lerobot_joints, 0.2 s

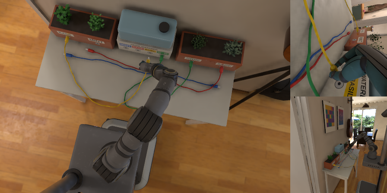R joints 30 38 9 105 -117 -46 7, 519 -45 51, 52 0 -85, 0 100 0, 5, tips 12 26 105, 13 49 106, 6 37 54. Torso joints 579. Base. Camera 211 -80 1138, 14 1 -99, 21 -98 2
{"j1.pos": 30.0, "j2.pos": 38.3, "j3.pos": 9.3, "j4.pos": 105.1, "j5.pos": -117.2, "j6.pos": -46.3, "j7.pos": 6.5, "grip.pos": 6, "thumb_x.pos": 12.3, "thumb_y.pos": 25.6, "thumb_z.pos": 104.9, "index_x.pos": 13.1, "index_y.pos": 49.1, "index_z.pos": 105.7, "middle_x.pos": 5.8, "middle_y.pos": 37.2, "middle_z.pos": 53.5, "t1.pos": 579.4, "forward.pos": 0.0, "left.pos": 0.0, "turn_left.pos": 0.0}

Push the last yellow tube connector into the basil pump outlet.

{"j1.pos": 30.0, "j2.pos": 38.8, "j3.pos": 9.4, "j4.pos": 104.9, "j5.pos": -116.9, "j6.pos": -46.0, "j7.pos": 6.1, "grip.pos": 0, "thumb_x.pos": 13.5, "thumb_y.pos": 35.1, "thumb_z.pos": 102.6, "index_x.pos": 14.7, "index_y.pos": 39.6, "index_z.pos": 102.7, "middle_x.pos": 5.8, "middle_y.pos": 37.1, "middle_z.pos": 53.4, "t1.pos": 579.4, "forward.pos": 0.0, "left.pos": 0.0, "turn_left.pos": 0.0}
